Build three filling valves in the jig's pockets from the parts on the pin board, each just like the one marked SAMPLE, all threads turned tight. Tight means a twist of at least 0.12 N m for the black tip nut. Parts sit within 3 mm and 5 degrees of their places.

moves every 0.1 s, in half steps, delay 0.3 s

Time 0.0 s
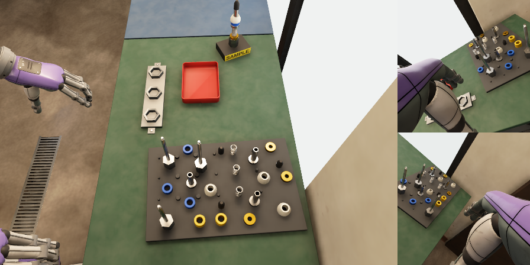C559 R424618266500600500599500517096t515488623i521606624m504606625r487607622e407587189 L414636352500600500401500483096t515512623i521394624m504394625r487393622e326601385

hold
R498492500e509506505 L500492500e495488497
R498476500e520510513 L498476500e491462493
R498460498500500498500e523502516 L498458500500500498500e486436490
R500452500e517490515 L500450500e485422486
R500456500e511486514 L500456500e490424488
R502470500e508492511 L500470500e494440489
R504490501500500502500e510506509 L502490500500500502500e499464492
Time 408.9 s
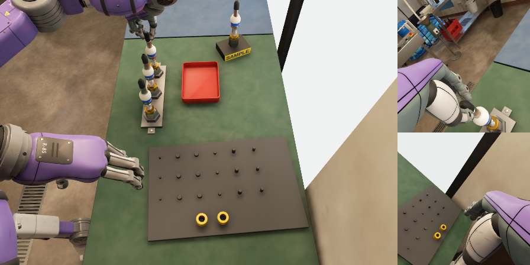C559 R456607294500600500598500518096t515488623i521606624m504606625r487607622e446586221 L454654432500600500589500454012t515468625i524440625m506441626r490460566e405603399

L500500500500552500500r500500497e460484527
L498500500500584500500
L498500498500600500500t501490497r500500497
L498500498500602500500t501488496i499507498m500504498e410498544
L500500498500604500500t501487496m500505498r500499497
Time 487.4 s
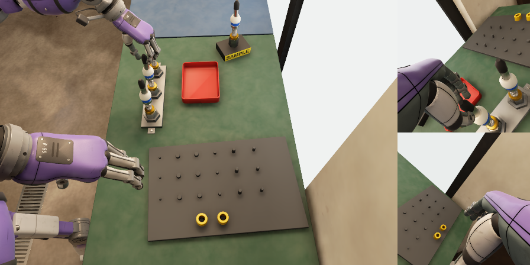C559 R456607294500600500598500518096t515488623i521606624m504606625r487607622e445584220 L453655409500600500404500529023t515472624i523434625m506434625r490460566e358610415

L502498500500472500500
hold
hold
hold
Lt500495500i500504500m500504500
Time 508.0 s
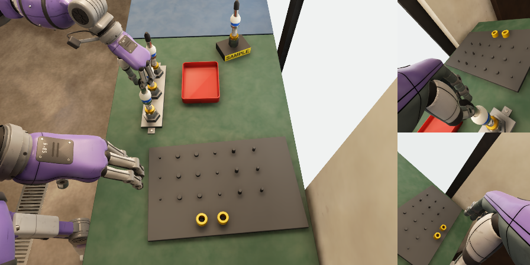C559 R456607295500600500598500518096t515488623i521606624m504606625r487607622e445584220 L453655385501600500411501546007t519463624i524441625m506442625r490458556e360611415

L498500498500510500500
L498500500500510500500t494472487
L500500500500510500500
L500500500500508500500
L500500500500506502500t492472486
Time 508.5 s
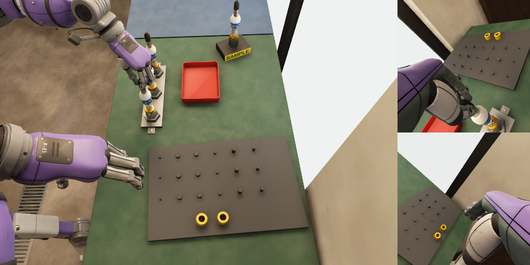C559 R456607295500600500598500518096t515488623i521606624m504606625r487607622e445584220 L453655385500600500415500553007t520463624i524441625m505442625r490458556e362612415

L500500500500506502500
hold
hold
Lt496479491i498513495m500510495
Lt497493498i499504499m500504499
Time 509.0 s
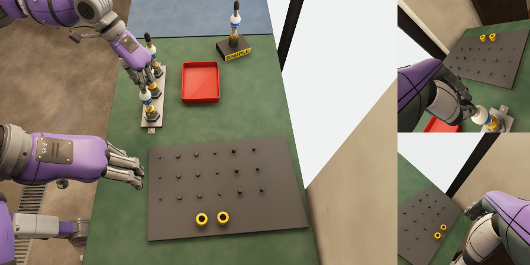C559 R456607294500600500598500518096t515488623i521606624m504606625r487607622e445584220 L453655385500600500419500558007t520464624i524441625m505442625r490458556e363612415

Lt500501500i500499500m500499500
Lt500501500i499499500
Lt499502500i500498500m500498500
Lt499502500i500498500m500498500
Lt498506500i500495500m500494500r500501502
Lt497506500m501494500r500501505
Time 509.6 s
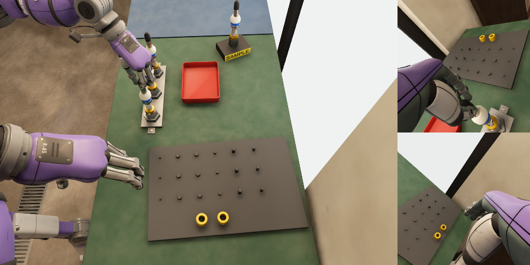C559 R456607294500600500598500518096t515488623i521606624m504606625r487607622e445584220 L453655385500600500419500558011t521466624i524439626m505440625r490458556e363612415

Lt496504500m501495500r500501505
Lt497502500m501499500r500501506
Lt498501500r500501505
Lr500501504
hold
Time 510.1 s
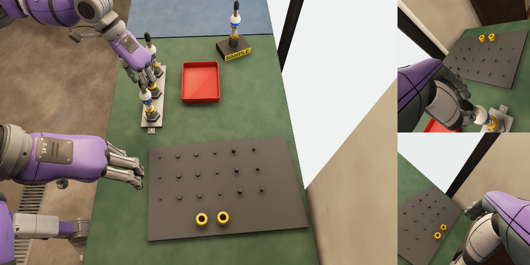C559 R456607294500600500598500518096t515488623i521606624m504606625r487607622e445584220 L453655385500600500419500559023t516472624i524434626m506433625r490459562e363612415

hold
Lt499496500i500506500m500505500r500500501
hold
Li500506500m500505500
Lt500497501i500506500
Lt500497501i500506500m500499500
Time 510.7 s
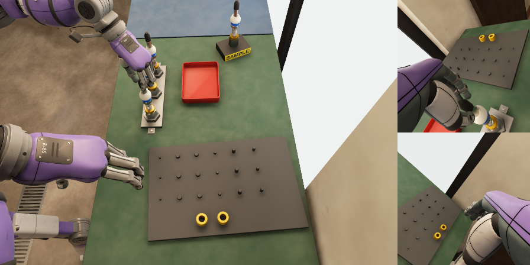C559 R456607294500600500598500518096t515488623i521606624m504606625r487607622e445584220 L453655385500600500419500559017t515470624i524438626m506437625r490460566e363612415

L500500500t500496500i500502499m500499500
Li499504499m500502500
Lt501492497i498506498m500506498r500500498
Lt502490497i498507498m500507498r500500497
hold
L500500500500496500500t502489497i499507498r500500497
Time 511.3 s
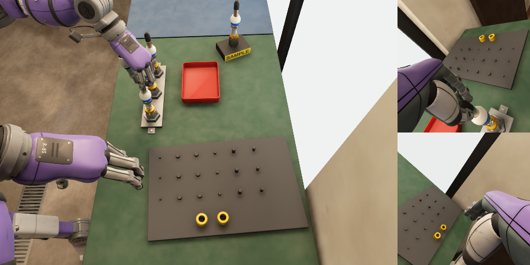C559 R456607294500600500598500518096t515488623i521606624m504606625r487607622e445584220 L453655385500600500419500559012t515467625i524442626m506438626r490460566e363612415

L500500500500492500500r500500497
L500500500500486500500r500500497
L502500500500482498500
L502500500500482498500r500500497
L500500500500484500500
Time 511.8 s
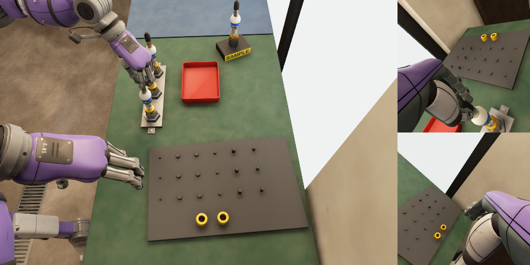C559 R456607294500600500598500518096t515488623i521606624m504606625r487607622e445584220 L453655385500600500417500555010t515467625i524444626m507440625r490460561e363612415

L500500502500488500500
Lm499506498r500499498
hold
hold
Lt502494499i499503499m500503499
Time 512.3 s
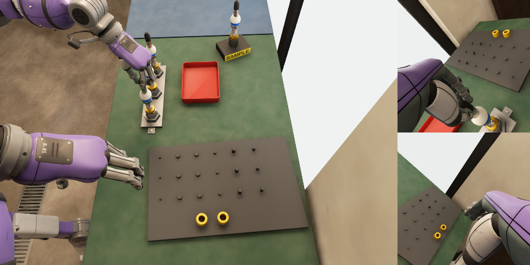C559 R456607294500600500598500518096t515488623i521606624m504606625r487607622e445584220 L453655385501600500410500544010t514467624i524444626m507440626r490460558e361612415

L498500500t501500500i500499500m501500500r500501501
L498500500500498502500t500501500m500499500
L500496500t500501500i500498500m500498500
L502480500500500500500t500502500i500498500m500498500
L500462500t500503500i500497500m500497500
L491450497500498500500t501508499i500488499m500492499r500500503
L481444495500494500500t501512499i499485499m500488499r500500505
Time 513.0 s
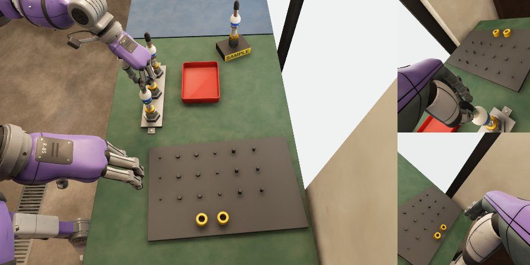C559 R456607294500600500598500518096t515488623i521606624m504606625r487607622e445584220 L453655385500600500410500543014t514469625i524442626m506438626r490460558e361612415

L458434491500486500500t501515500i499482500m500484500r500501506
L437428484500478500500t500517500i500483500m500483500r500500505
L418434481500470500500t500517500i500484500m500483500
L411446479498466500500t500511500m500490500r500499502
L417468479498470502500e436498493
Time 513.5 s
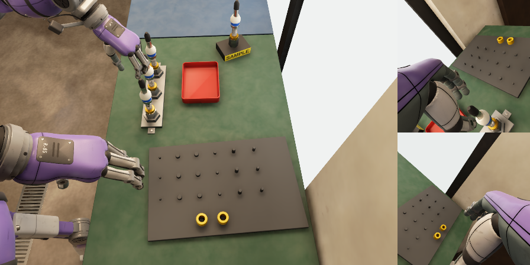C559 R457607295500600500598500518096t515488623i521606624m504606625r487607622e445584220 L447640384500600500407500537045t515483624i524423626m507422625r490461563e358609415

L430486483498474502500e446504493
L458498491498484502500e466506494
hold
L500504500500500502500
hold
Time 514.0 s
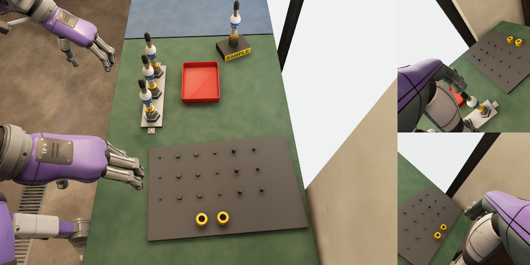C559 R456607294500600500598500518096t515488623i521606624m504606625r487607622e445585220 L427630379501600500401501511072t515497624i524410625m507410625r490460566e341608413

hold
hold
hold
L500500500
hold
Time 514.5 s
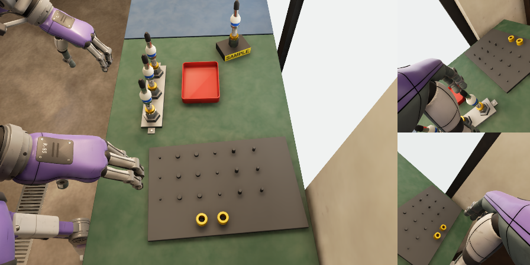C559 R456607294500600500598500518096t515488623i521606624m504606625r487607622e445584220 L426630379500600500401500510072t515497624i524410625m507410625r490460566e339608413

hold
hold
hold
hold
hold
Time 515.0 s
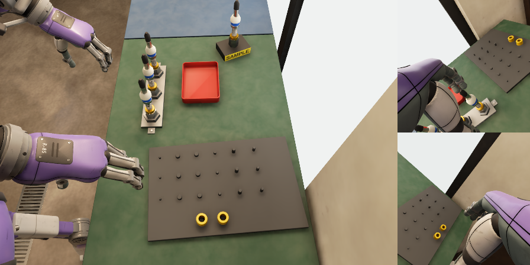C559 R456607294500600500598500518096t515488623i521606624m504606625r487607622e445584220 L426630379500600500401500510072t515497624i524410625m507410625r490460566e339608413

done
